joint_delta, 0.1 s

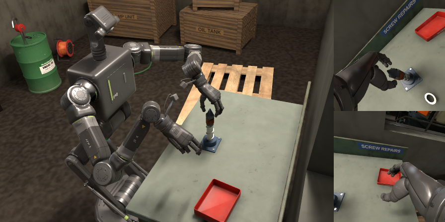R joints 45 26 -23 120 30 -104 65, 501 -154 240, 14 38 -91, 94 -34 0, 65, tips 15 7 124, 23 87 126, 6 87 125, -10 40 66, -21 39 60. L joints 76 42 -70 116 51 -86 60, 480 127 206, 0 0 -100, -99 15 0, 52, tips 15 -13 124, 23 -81 126, 7 -80 125, -10 -40 66, -22 -39 60. Torso joints 315. Base. Camera 870 -956 1072, -40 70 -59, 89 44 -8

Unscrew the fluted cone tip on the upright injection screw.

R500500500500500500500501t500499500i500500500m500500500r500500500l501500500 L479519499496509558437501t500501500i500500500m500500500r500499499l500499500
